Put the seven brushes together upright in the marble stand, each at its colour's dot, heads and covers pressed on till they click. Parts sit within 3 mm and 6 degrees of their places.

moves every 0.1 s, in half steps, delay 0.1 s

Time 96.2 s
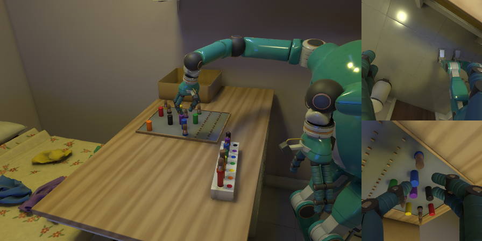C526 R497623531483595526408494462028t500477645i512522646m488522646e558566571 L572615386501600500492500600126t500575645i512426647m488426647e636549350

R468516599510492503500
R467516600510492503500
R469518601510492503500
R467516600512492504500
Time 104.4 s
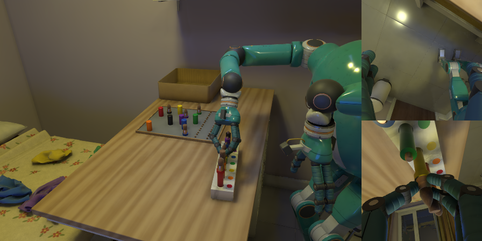C526 R530628453482584449585487448010t500488643i512515646m488515647e554574555 L572615386501600500492500600126t500575645i512426647m488426647e636550350

R498516504t500511496i500490497m500490497e500494496
R499508502t500499500i500501500m500501500
R499502502t500498500i500502500m500502500
R500500500t500497500i500503500m500502500
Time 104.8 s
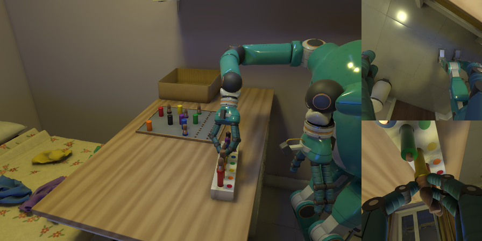C526 R530628453482585450584487448012t500487644i512516646m488516647e554573555 L572615386501600500492500600126t500575645i512426647m488426647e636549350

Rt500497500i500503500m500503500
Rt500493501i500505500m500505500
Rm500504499
Rt500495501i500502500m500502499
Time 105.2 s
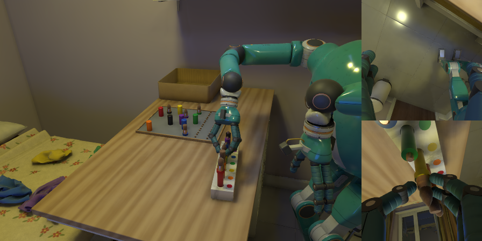C526 R530628453482585451584488448020t500483644i512520646m488520647e554572555 L572615386501600500492500600126t500575645i512426647m488426647e636549350

R500494500
R500460500t500498501
R499428506
R497434535504500497500t500499500
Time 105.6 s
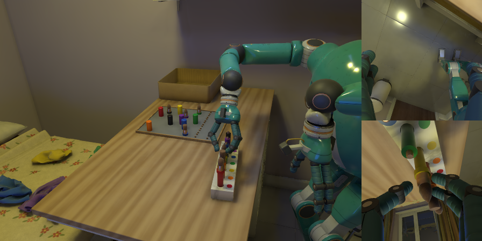C526 R529625453482585451584488448027t500478645i512522646m488522646e554571555 L572615386501600500492500600126t500575645i512426647m488426647e636549350

R494464567507500495500
R491492590509498496500e516484565
R489510603511498497500e519490571
R489516603512500495500e522496570
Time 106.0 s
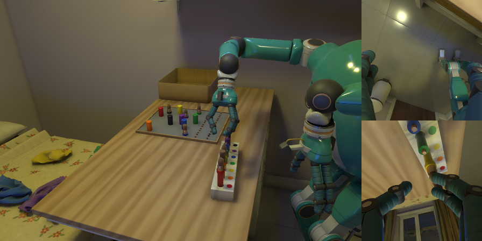C526 R528616466484588455584488447028t500477645i512522646m488522646e556565564 L572615386501600500492500600126t500575645i512426647m488426647e636549350

R491520604513500493500e525500568
R491516604512500495500e529496565
R490518605512500495500
R490520605512500495500
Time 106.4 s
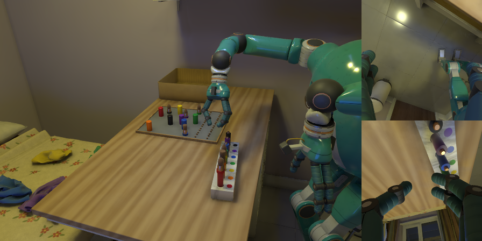C526 R526620491487592463584490446028t500477645i512522646m488522646e563564583 L572615386501600500492500600126t500575645i512426647m488426647e636549350

R490516605514500496500
R490518605514500496500
R489518603512500495500e533494545
R490518605512500495500e536492544
